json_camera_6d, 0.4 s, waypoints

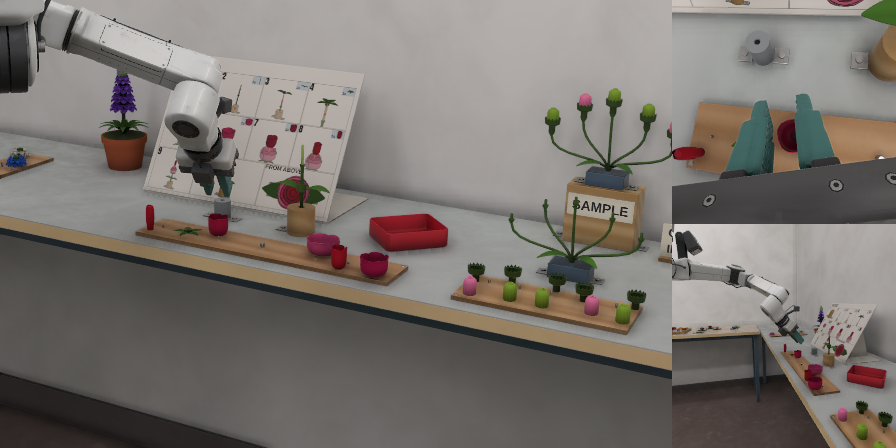R -211 -67 2004, 10 51 85, 98 9 -17, 23. Camera 1424, 3 -95 -31
{"arm": {"position": [-0.211, -0.067, 2.004], "rotation": [0.164, -0.856, 0.490, 0.981, 0.088, -0.173], "gripper": 0.023}}

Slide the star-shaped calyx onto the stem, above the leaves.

{"arm": {"position": [-0.263, -0.049, 2.010], "rotation": [0.255, -0.845, 0.470, 0.949, 0.125, -0.290], "gripper": 0.023}}
